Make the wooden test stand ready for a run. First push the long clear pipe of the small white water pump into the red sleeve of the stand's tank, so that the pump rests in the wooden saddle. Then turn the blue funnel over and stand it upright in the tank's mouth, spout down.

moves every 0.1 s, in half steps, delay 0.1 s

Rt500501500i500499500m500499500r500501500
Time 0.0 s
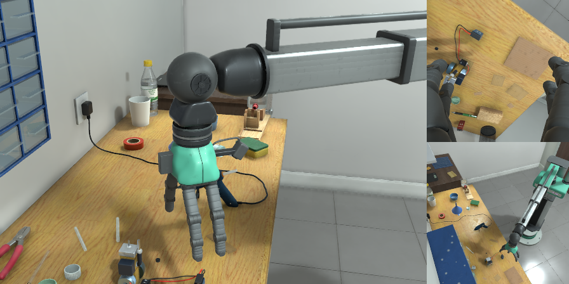C523 R496607417500600500536500407126t518426647i518574647m482574647r482426647e519545427

R496500511500506500500t500509500i500491500m500491500r500509500
R489500531500516500500t500512500i500488500m500488500r500512500
R483500548500526500500t500511500i500489500m500489500r500511500
R478500559500532500500t500508499i500490499m500490499r500510499
R476500567500536500500t500506500i500489500m500489500r500511500
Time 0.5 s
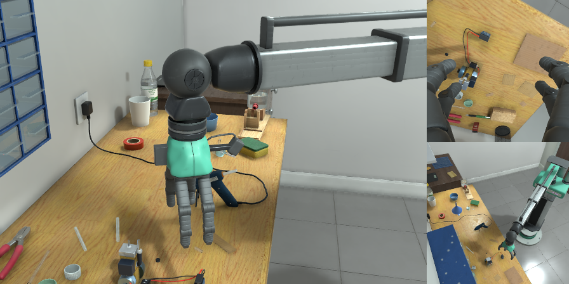C523 R493607426500600500519500402103t518440647i518559647m482559647r482441647e516545435

R477500570499536502500t500505500i500489500m500489500r500511500
R477500570499536502500t500506500i500488500m500488500r500512500
R479500569502538501500t500507500i500489500m500489500r500511500
R481500570502538501500t500508500i500489500m500489500r500511500
R484500570500536500500t500508500i500488500m500488500r500512500
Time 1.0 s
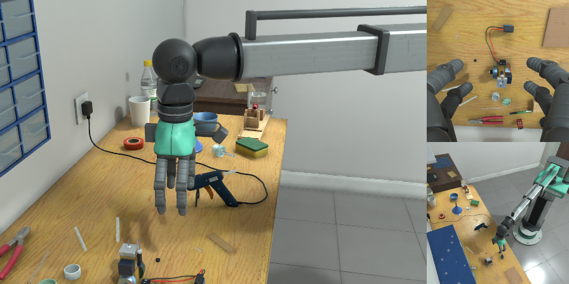C523 R487607445499600500484500401076t518450647i518542647m482542647r482458647e512545452

R483500571500536500500t500509500i500490500m500490500r500510500
R483500571500536500500t500509500i500495500m500495500r500505500
R486500571500536500500t500510500i500497500m500497500r500503500
R487500572500538500500t500503500i500493499m500493499r500507499
R489500573502538501500t500512498i500479495m500479495r500521495
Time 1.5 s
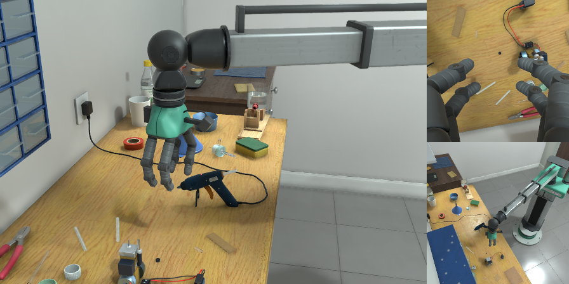C523 R483606465499600500450499413052t518464647i518532647m482532647r482468647e508545470

R490500571501536503500t500503499i500497499m500497499r500503499
R493500570499536502500t500514497i500489497m500489497r500511497
R492500572500536500500t500499501i500511502m500511502r500489502
R492500572500536500500
R493500573500536500500
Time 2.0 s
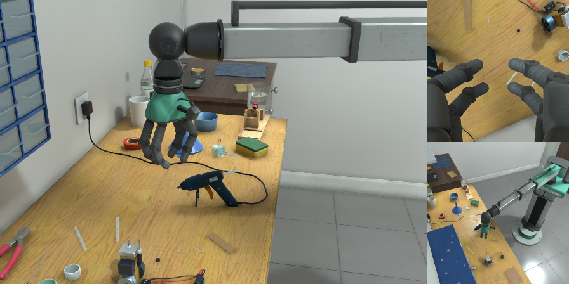C523 R480607485498600500424499435041t518470646i518527646m482527646r482473646e506545488

R496500572500536500500
R499500572502536501500t500499500
R499500572502538501500
R499500572499538502500
R501500573499536502500
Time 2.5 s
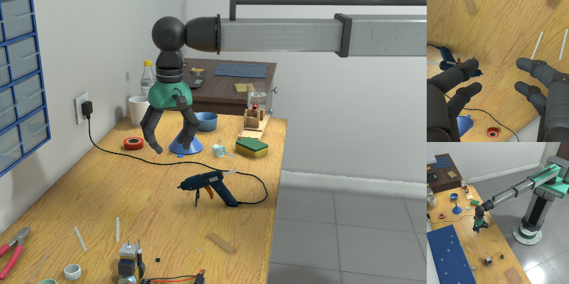C523 R480606505498600500406498466047t518468647i518531646m482531646r482469646e506545505

R503500572500536500500
R503500572500536500500
R504500570500536500500
R506500571502536501500
R509500571501538503500
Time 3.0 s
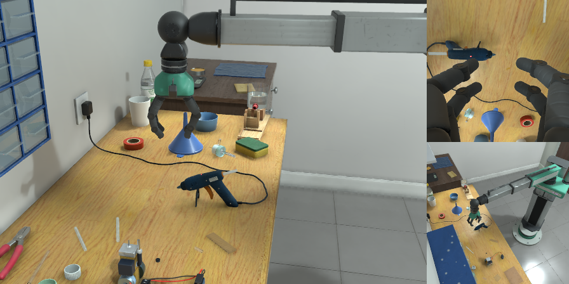C523 R481606525498600501400498500047t518468647i518531646m482531646r482469646e508545523

R509500571499538502500
R511500572500536500500
R511500572500536500500
R512500570500536500500
R514500569499536502500
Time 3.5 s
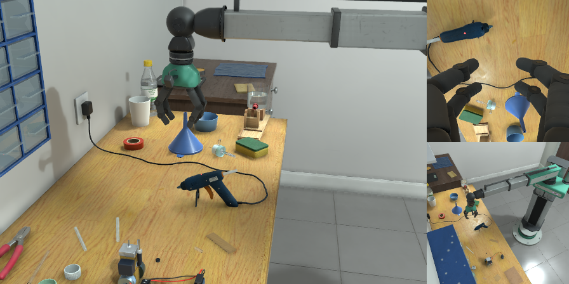C523 R484606545497600501407497535047t518468647i518531646m482531646r482469646e511545540

R514500569499536502500
R517500569500536500500
R517500569500536500500
R519500570502538501500
R519500570502538501500
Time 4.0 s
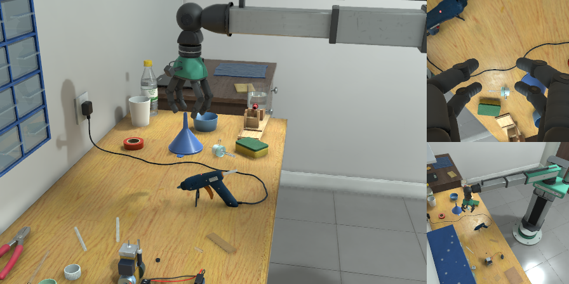C523 R489606564497600502425496566047t518468647i518531646m482531646r482469646e515545557

R520500568499536502500
R523500567499536502500
R524500568500536500500
R525500567500536500500
R525500567499536502500
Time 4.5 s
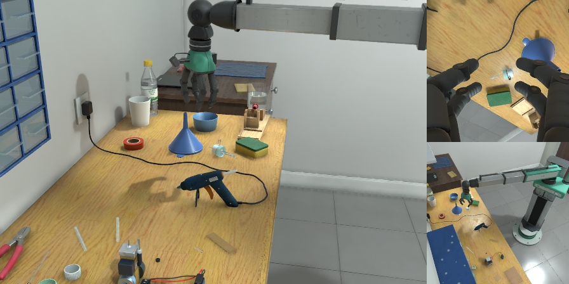C523 R495606583497600502452496588047t518468647i518531646m482531646r482469646e521545573

R526500565499536502500
R528500566500538500500
R529500564502538501500
R527500556502532501500
R523500547500526500500
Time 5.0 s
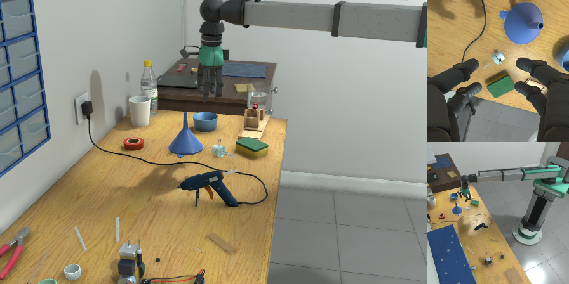C523 R503606600496600503484496599047t518468647i518531646m482531646r482469646e528545588

R514500532499534502500
R506500513499550502500
R502500501499570502500
R498500499496588502500
R500500500496586502500
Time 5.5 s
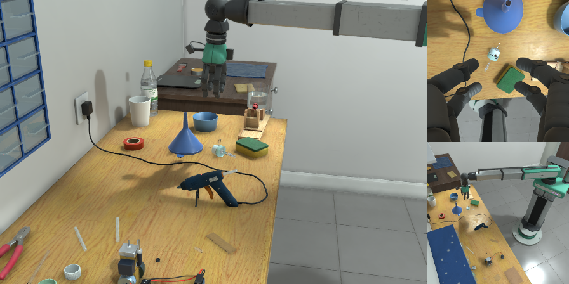C523 R505606604496600503539498592047t518468647i518531646m482531646r482469646e530545591

R500500500498568503500
R500500500499540502500
R500500500500516500500
hold
hold
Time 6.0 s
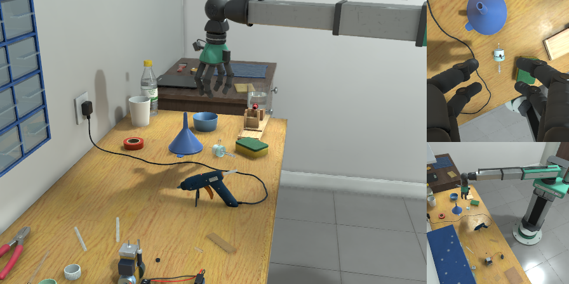C523 R505606604496600504568500574047t518468647i518531646m482531646r482469646e530545591

hold
R500504500
R500514500e502514501
R500528500e502528501
R500542500e502538501
R500554500e501544503
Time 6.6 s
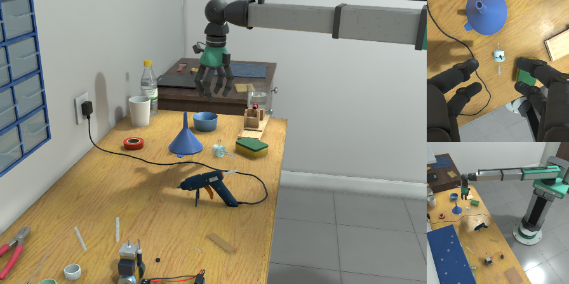C523 R505611604496600504568500574047t518468647i518531646m482531646r482469646e530550591

R500556500e499544502
R500556500e500544500
R500556500e500544500
R500556500e502544501
R500556500e502542501
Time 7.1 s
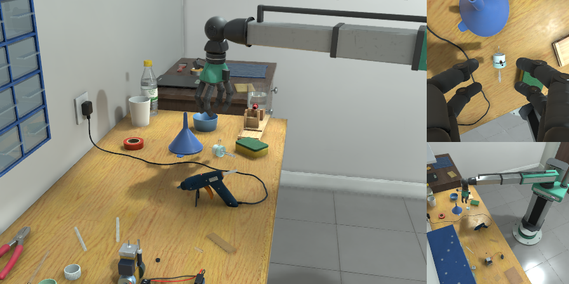C523 R505623604497600503568500574047t518468647i518531646m482531646r482469646e530563591

R500556500e502544501
R500556500e502544501
R500554500e502544501
R500546500e503544499
R500530500e503530499
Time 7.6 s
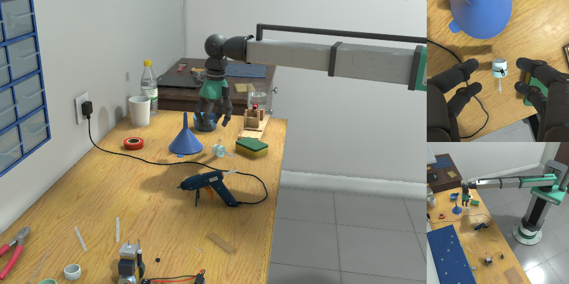C523 R505636604496600503568500574047t518468647i518531646m482531646r482469646e530576591

hold
hold
hold
hold
R497502505498498499500
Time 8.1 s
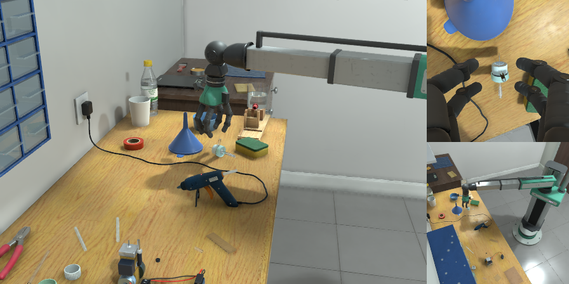C523 R505638604496600504568500574047t518468647i518531646m482531646r482469646e530577591

R496502511497498498500
R497500510
hold
hold
hold
